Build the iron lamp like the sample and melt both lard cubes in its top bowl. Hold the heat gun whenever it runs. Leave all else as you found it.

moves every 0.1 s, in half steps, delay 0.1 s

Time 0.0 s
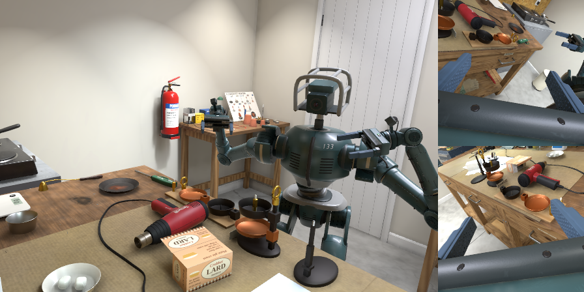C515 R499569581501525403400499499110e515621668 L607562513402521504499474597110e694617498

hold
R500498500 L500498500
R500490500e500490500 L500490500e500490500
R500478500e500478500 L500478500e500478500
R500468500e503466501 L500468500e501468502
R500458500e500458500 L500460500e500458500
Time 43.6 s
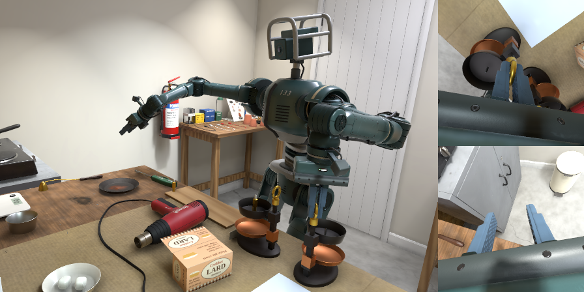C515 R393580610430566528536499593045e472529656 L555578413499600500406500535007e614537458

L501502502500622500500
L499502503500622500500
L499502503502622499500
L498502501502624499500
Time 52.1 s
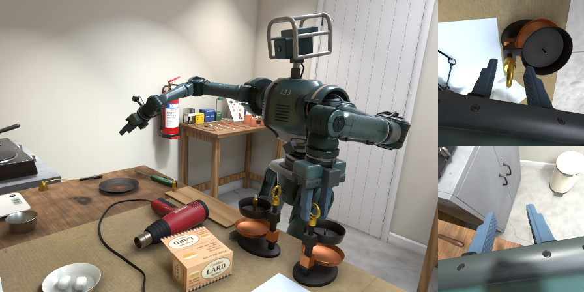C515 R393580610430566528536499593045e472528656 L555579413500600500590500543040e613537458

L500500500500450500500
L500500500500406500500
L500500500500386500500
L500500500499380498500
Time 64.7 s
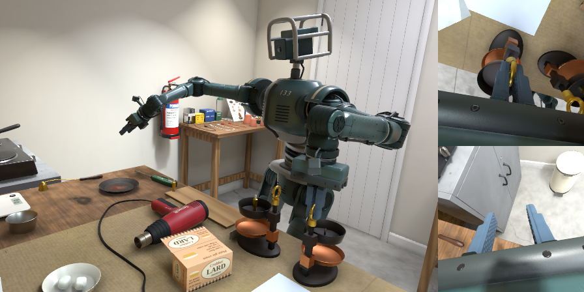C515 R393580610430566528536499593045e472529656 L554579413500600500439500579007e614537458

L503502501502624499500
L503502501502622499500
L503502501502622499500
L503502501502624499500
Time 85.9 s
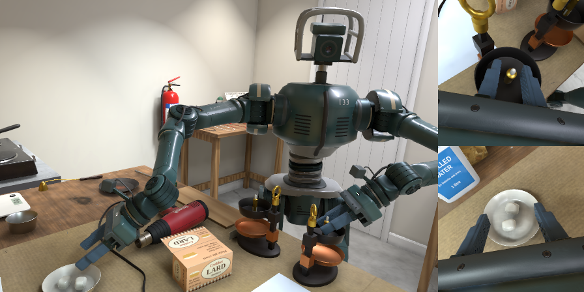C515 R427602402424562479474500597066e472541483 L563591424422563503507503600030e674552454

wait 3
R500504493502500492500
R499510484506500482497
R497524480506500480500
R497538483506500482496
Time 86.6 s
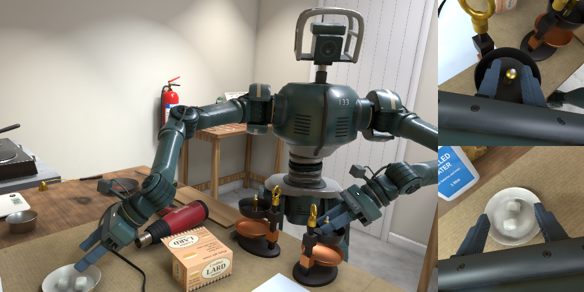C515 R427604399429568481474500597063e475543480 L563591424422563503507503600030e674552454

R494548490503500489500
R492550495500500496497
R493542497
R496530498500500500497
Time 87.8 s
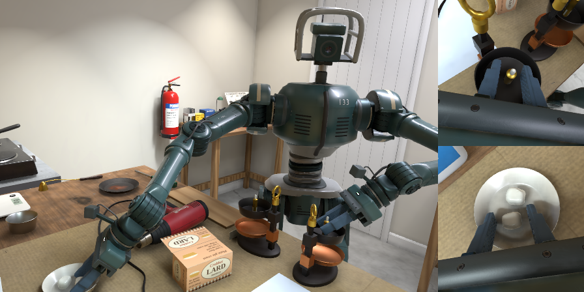C515 R425617397434573482474500597046e483552475 L563591424422563503507503600030e674552454

hold
R500500500500500500497
hold
R500498500500500500497
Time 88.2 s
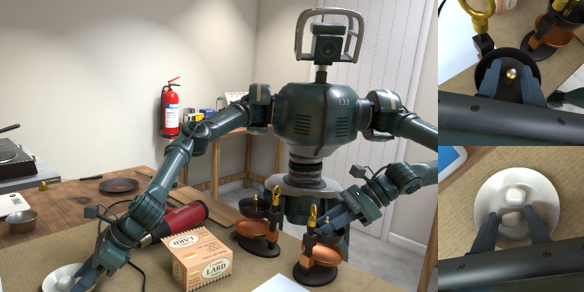C515 R425617397434573482474500597040e483552475 L563591424422563503507503600030e674552454

hold
R500500500500500500497
hold
R500500500500500500497
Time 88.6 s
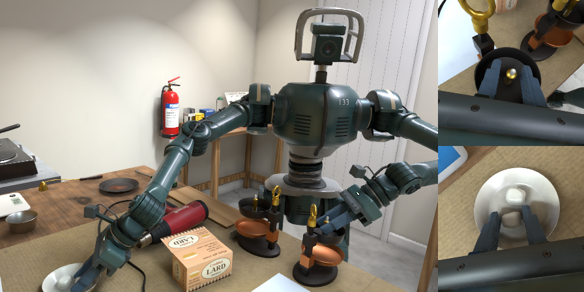C515 R425617397434573482474500597034e482552475 L563591424422563503507503600030e674552454

hold
R500500500500500500497
hold
R500500500500500500497
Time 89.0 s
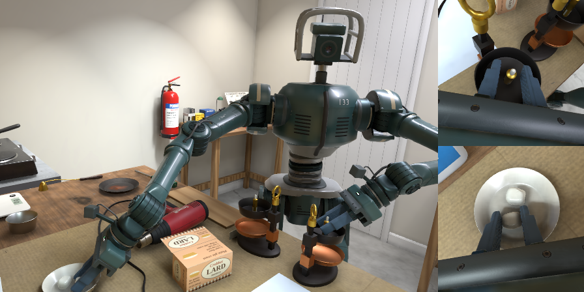C515 R425617397434573482474500597028e482552475 L563591424422563503507503600030e674552454

hold
hold
hold
R503474501 L511476498
R508444502500498500500 L525446499502498499515
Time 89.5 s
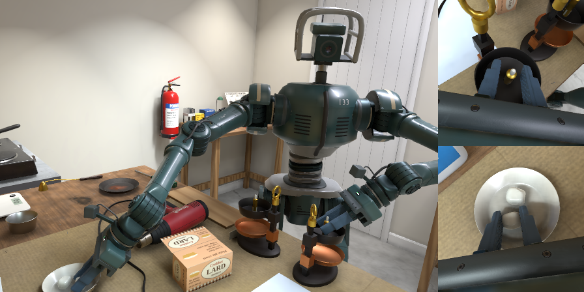C515 R425616397434573483474500597025e481550475 L564591424422563503507503600030e675552454

R518416506500496500500 L535416499502494499500
R530406510500494500500 L534400502504486502500
R548410513500490500500 L523388507508470505500
R565420518500488500500 L510380513513454506500
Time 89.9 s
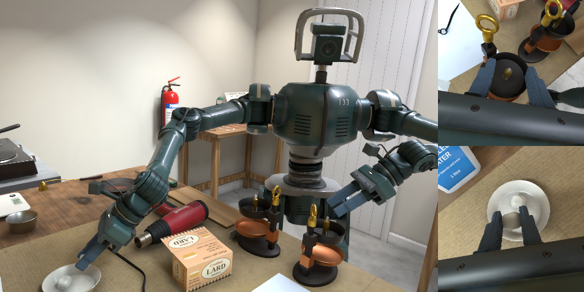C515 R430599399434573480471500596025e471538483 L570572424422562498498501600045e683541457

R583434524500484500500 L502376515516446507500e518400514
R597442527501482502500 L500372514517440508500
R607446528503480501500e483466529 L501372516517440508500
R612448529502480499500 L502376515519440507500
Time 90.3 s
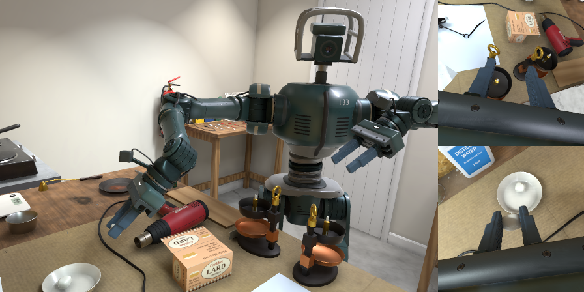C515 R449584404437572472459500591025e465530492 L571545427424559473459490591045e685519460

R613448531500480500500 L504384514517442508500
R611450530500478500500 L504400514514450508500
R612448529500478500500 L502424511510464505500
R614448528503480501500 L501448506508476502500
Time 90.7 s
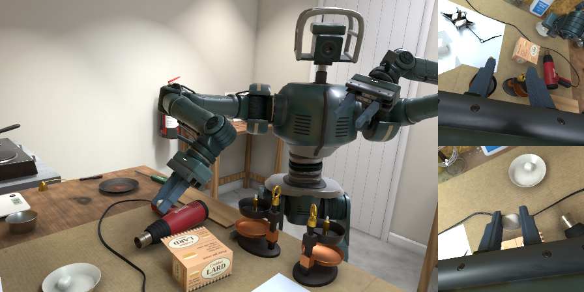C515 R473573411442572462445500584025e464526494 L572521431436560452429478567045e680503464

R614448528503480501500e517466482 L501474502506486501500
R615450530501478502500
R618452530500478500500
R618458530502478499500
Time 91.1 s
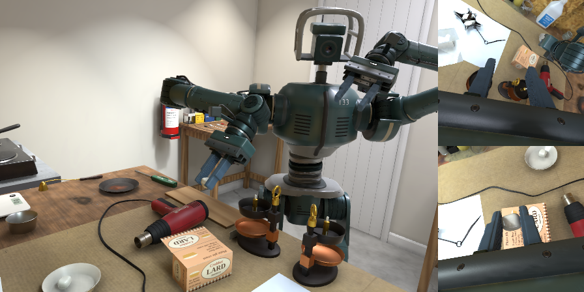C515 R497561417448571453433500574025e469519490 L572516431440561448424475560045e678500464

R622468533502478499500
R623482532500478500500e551470454
R626496532501478502500e560470449
R624510533501476502500e571462451
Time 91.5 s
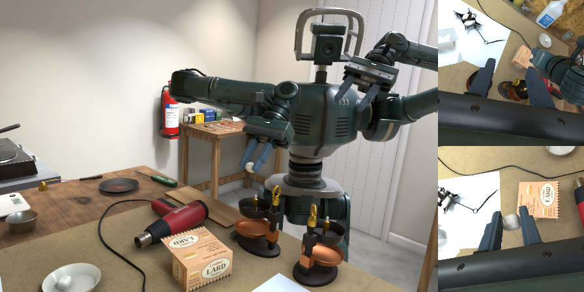C515 R523555424456571445422500562025e479513480 L572516431440561448424475560045e678500464

R622528533500476500500e575472451
R614544532500478500500e579492449
R609560531502480499500
R602570528502482499500e590510451
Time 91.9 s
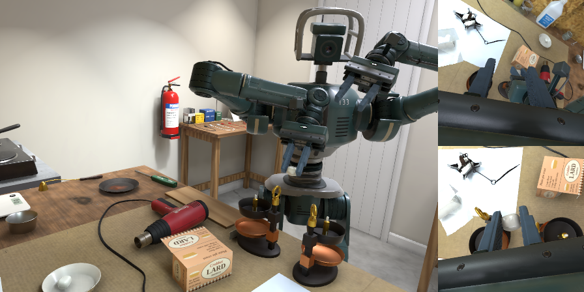C515 R549562431465571439412499548025e497511469 L572516431440561448424475560045e678500464

R588570523500484500500e587502462
R574566520500486500500e577512469
R553552517500490500500
R535536511500492500500
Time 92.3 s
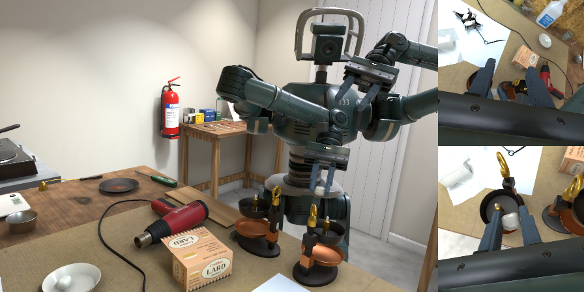C515 R567577436472571435408498538025e513513462 L572516431440561448424475560045e678500464

R517518504
hold
hold
hold
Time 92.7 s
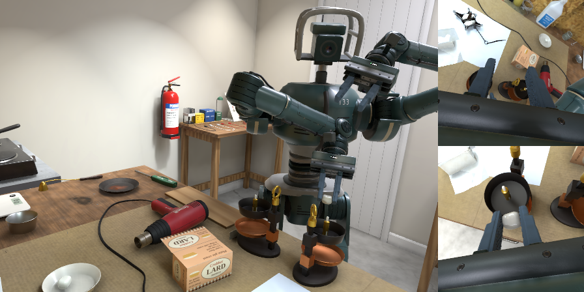C515 R570580437474571434407498536025e516515461 L572516431440561448424475560045e678500464

hold
R496498482
R490496461
R481494439
R479494428499500498500
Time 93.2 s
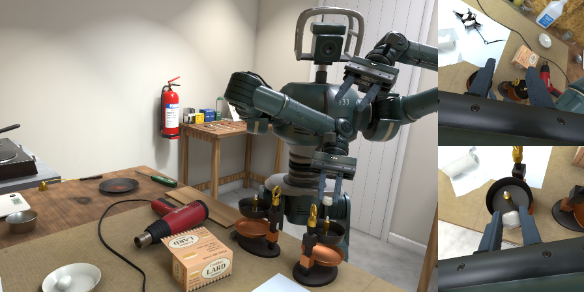C515 R569580432474571434407498536025e512515461 L572516431440561448424475560045e678500464

R479498433
R483504447
R489514467e496504500
R494526483
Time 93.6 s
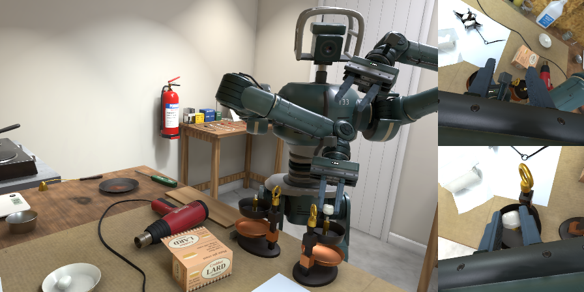C515 R564580418474571434407499536025e509516462 L572516431440561448424475560045e678500464

R497538492
R499548498
R500542500
R500532500
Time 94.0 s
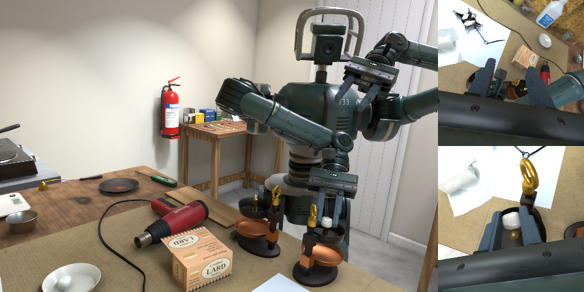C515 R564589417474571434407499536025e510521461 L572516431440561448424475560045e678500464

R500524500
R498520501
R498512501
hold
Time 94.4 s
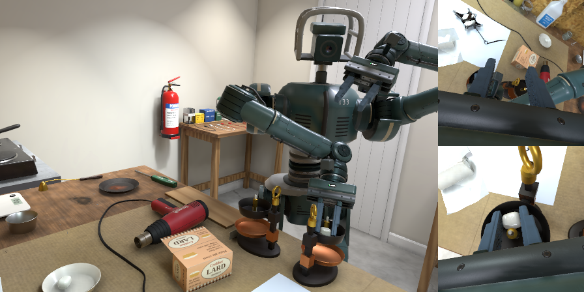C515 R564593417474571434407499536025e510524460 L572516431440561448424475560045e678500464

hold
R500502500500500500507
hold
hold
hold
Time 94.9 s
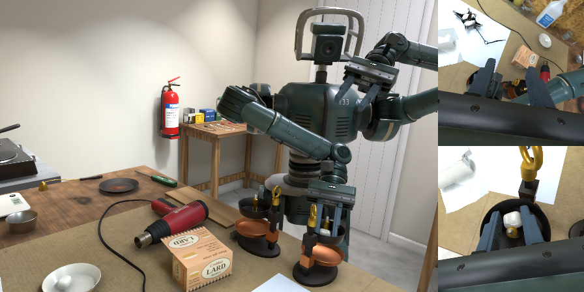C515 R564594417474570434407499536030e510524460 L572516431440561448424475560045e678500464

hold
hold
R503486508
R507470519502500499517
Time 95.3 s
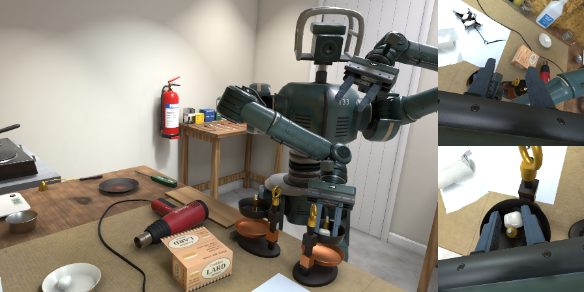C515 R564594417474571434407499536031e510523460 L572516431440561448424475560045e678500464

R512450530
R514442534e507462507
R511448526
R508462516
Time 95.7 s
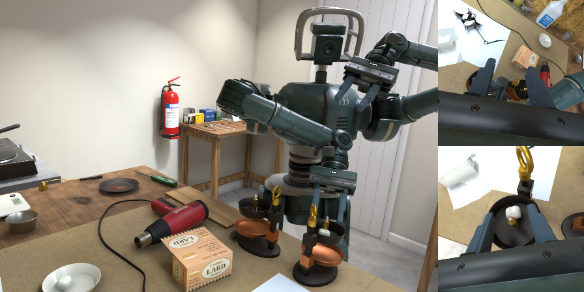C515 R566583423474571434407499536048e510517461 L572516431440561448424475560045e678500464

R503482508
hold
R500500500
hold
R497496499498500501508
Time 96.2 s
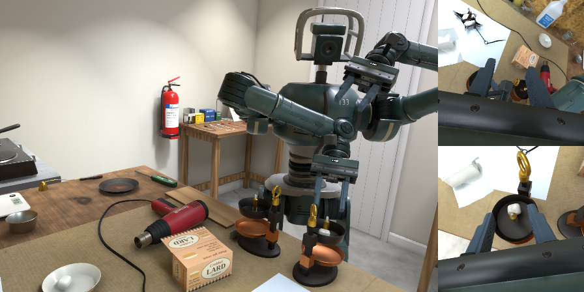C515 R567579425474571434407499536048e510515462 L572516431440561448424475560045e678500464

R482480497498504501500
R461458494500508500500
R436436488500512500500
R414426483499514503500
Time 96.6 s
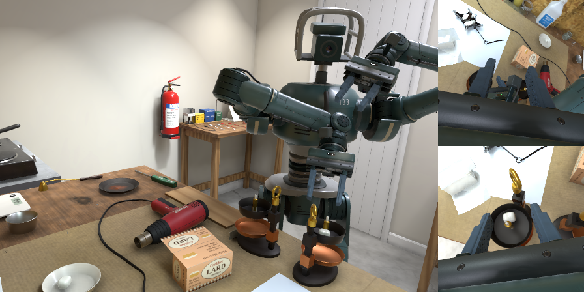C515 R559571424471571435409499541056e503511465 L572516431440561448424475560045e678500464

R398430481498518504500e429464549
R387438478497520502500
R380450478498520501500
R378462477499522503500
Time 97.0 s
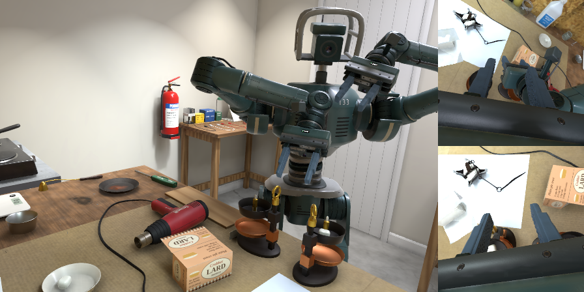C515 R535557419461569439415499553056e487506477 L572516431440561448424475560045e678500464

R374472475498524504500
R372482476498522504500e445506551
R373488478497522502500
R370494477497524502500
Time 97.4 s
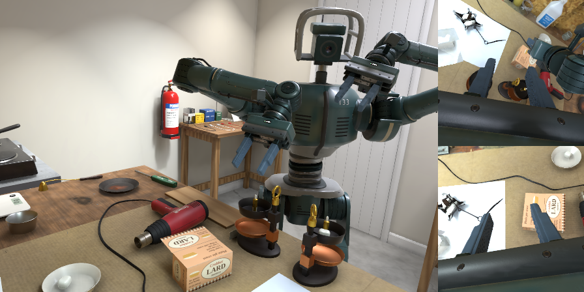C515 R508553414450568446425498566056e475508487 L572516431440561448424475560045e678500464

R372500476497524502500
R372504476498522504500
R375510477498522504500e477516524
R376518478497522502500e483516518
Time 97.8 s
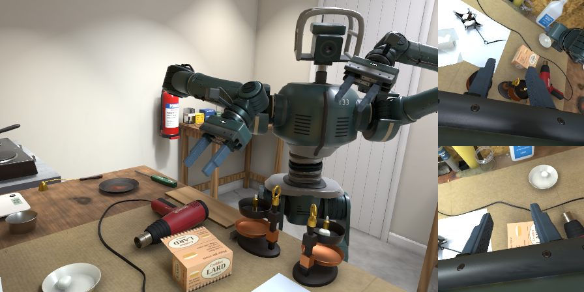C515 R480554409440566454438498578056e468513494 L572516431440561448424475560045e678500464

R378528477497522502500e486522511
R379542479497522502500e490526504
R386552479497520502500
R390564479498520504500
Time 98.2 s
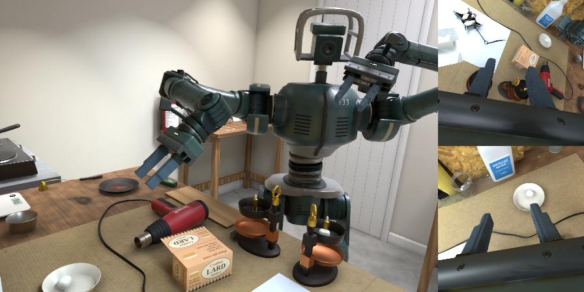C515 R453562405433564464451499587056e465519495 L572516431440561448424475560045e678500464

R401574481497518502500
R408584482497516502500
R415594485498514501500
R424600484498514501500
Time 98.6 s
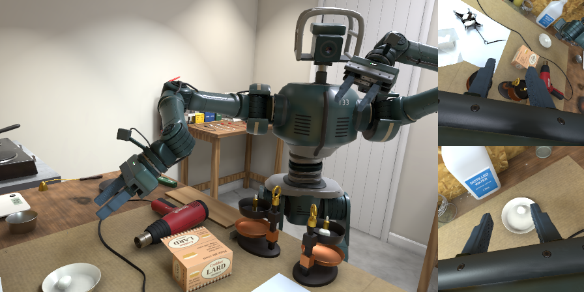C515 R433580401427563472463499593056e467527489 L572516431440561448424475560045e678500464

R437596485497512502500e527548457
R449586487497508502500e529546459
R466566491498506501500
R480546494499504498500
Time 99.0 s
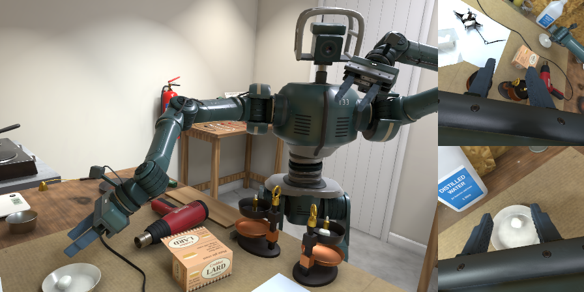C515 R420597399424561477470499595056e473537481 L572516431440561448424475560045e678500464

R494524494499502498500
R500508496
hold
hold
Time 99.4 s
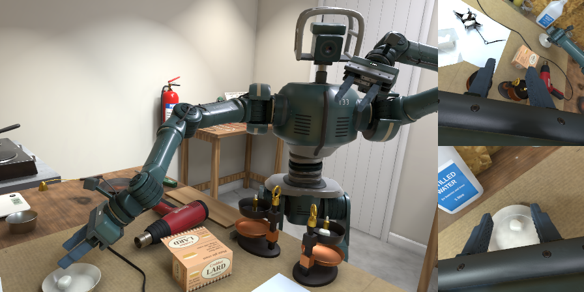C515 R419600399425562477471500596056e475540480 L572516431440561448424475560045e678500464

R497520499500500500497
R494542499
R492558498500500500497
R491560496
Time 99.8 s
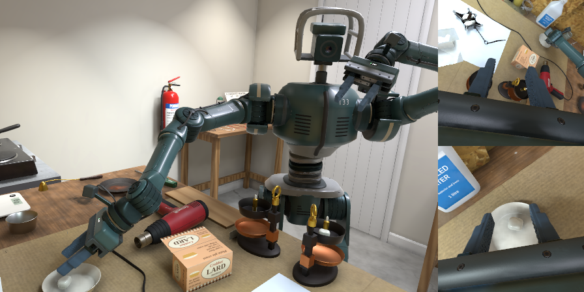C515 R418608398425562478471500596050e477545478 L572516431440561448424475560045e678500464

R491554496500500500497
R493540497
R497522499498498501497
hold
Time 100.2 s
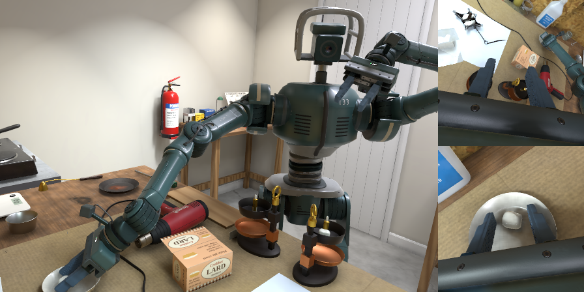C515 R416617398425562477471500596044e483553475 L572516431440561448424475560045e678500464

R500500500500500500497
hold
R500500500500500500497
hold
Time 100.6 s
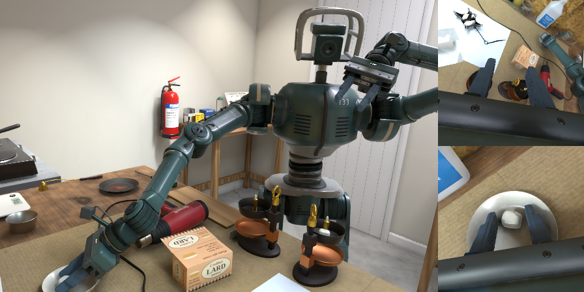C515 R416617398425561477471500596038e483553475 L572516431440561448424475560045e678500464

R500500500500500500497
R500500500
R500500500500500500497
hold
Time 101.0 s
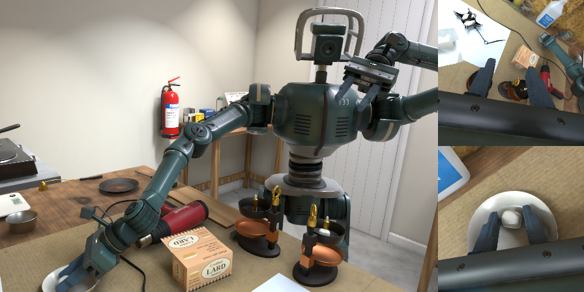C515 R416617398425561477471500596032e483553475 L572516431440561448424475560045e678500464

R500500500500500500497
hold
R500500500500500500497
hold
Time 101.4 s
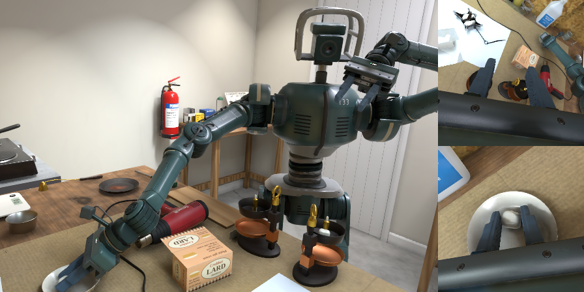C515 R416617398425561477471500596026e483553475 L572516431440561448424475560045e678500464

hold
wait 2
R504472500
R510442501502498499500
R519418504502496499500
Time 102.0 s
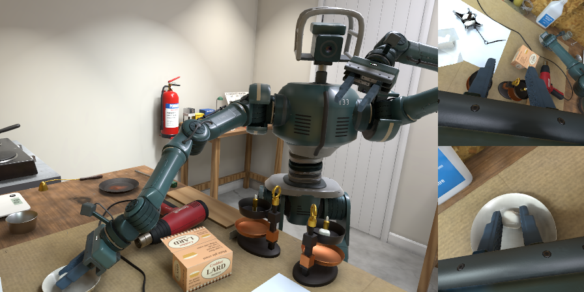C515 R417611398425562477470500595026e479547477 L572516431440561448424475560045e678500464

R531412509502494499500
R549420510502490499500
R565434514503488498500
R587450519505484497500e472452539
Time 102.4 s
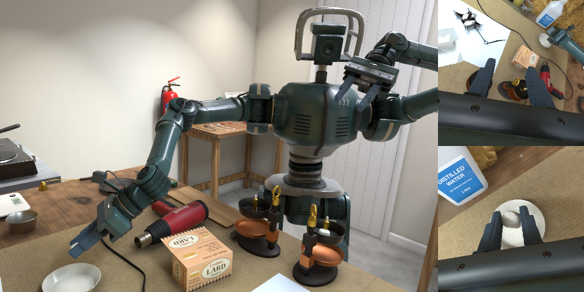C515 R427594400427563473464499593026e469534486 L572516431440561448424475560045e678500464

R607462521504480495500e477458535
R619468525506476494500
R624468524507476496500
R626468525507474496500
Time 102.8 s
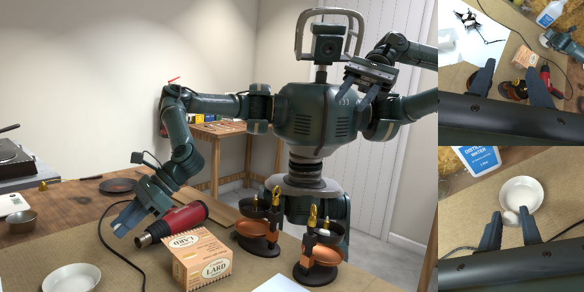C515 R452586405435566463449497586026e465527493 L572516431440561448424475560045e678500464

R626470525507476496500
R626470525507476496500e507476496
R629470526507474496500e513470490
R629470526506474494500
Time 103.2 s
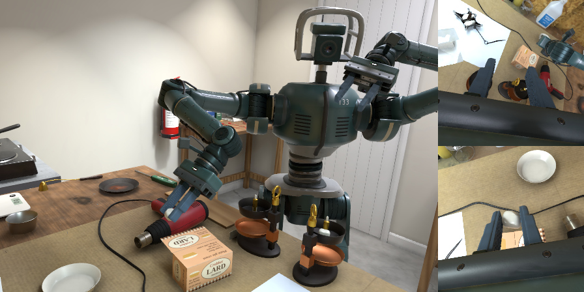C515 R479579411444569455434495575026e466522493 L572516431440561448424475560045e678500464

R626470525507476493500
R629470526508476495500
R629470526507476496500e536470463
R626470525507476496500e541466463
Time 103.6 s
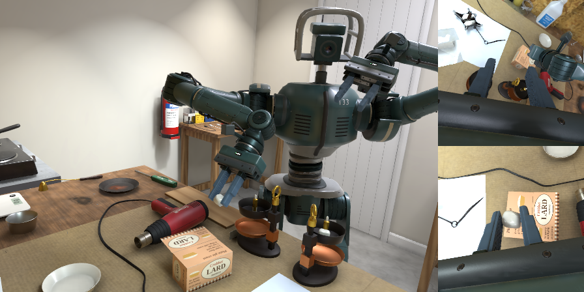C515 R506572416455574449421495561026e471516487 L572516431440561448424475560045e678500464

R627468527506476494500e547468462
R626470528506476494500e550472459
R626472528507474496500e556472458
R629478530507474496500e565474457
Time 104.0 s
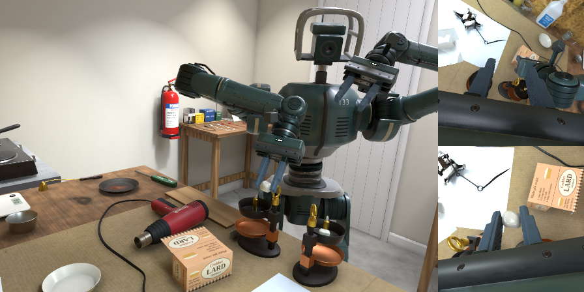C515 R534565422468577445411496546026e482510479 L572516431440561448424475560045e678500464

R628484531506476494500e571478458
R620498534506476494500e570486461
R607514535505478497500
R586532532505484497500
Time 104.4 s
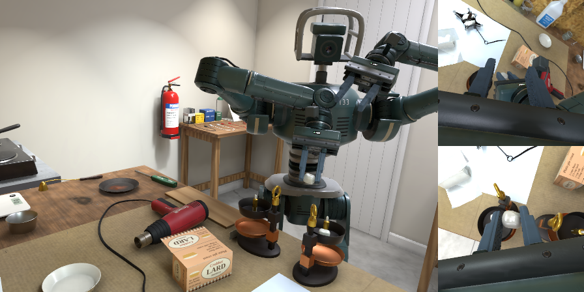C515 R559565430480580444404497529026e497506470 L572516431440561448424475560045e678500464

R565544528502488496500
R539558525501492497500
R522568524502494499500
R509564518
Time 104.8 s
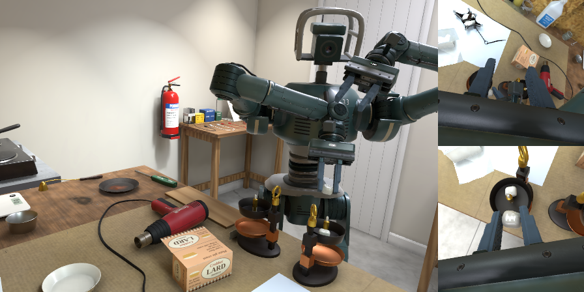C515 R569577435485581444403498523026e506512464 L572516431440561448424475560045e678500464

R503546512
R500526507
hold
hold
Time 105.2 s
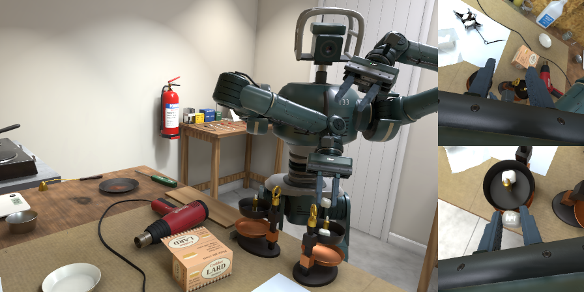C515 R570583437485581444403498522026e507516463 L572516431440561448424475560045e678500464

hold
R496502482e497496502
R491504466499500498500e489498505
R491508459
R491514459
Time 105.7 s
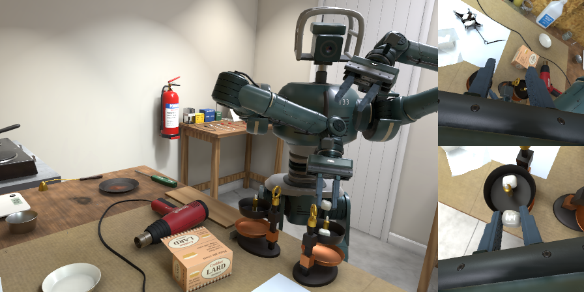C515 R569584432486581443403498522026e505516463 L572516431440561448424475560045e678500464

R492524468
R496532482
R497530492
R499526498
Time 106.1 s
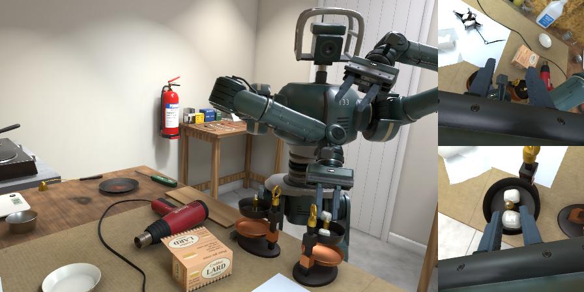C515 R567589427486581444403498522026e505520462 L572516431440561448424475560045e678500464

R500522500
R500518500
R500510500
hold
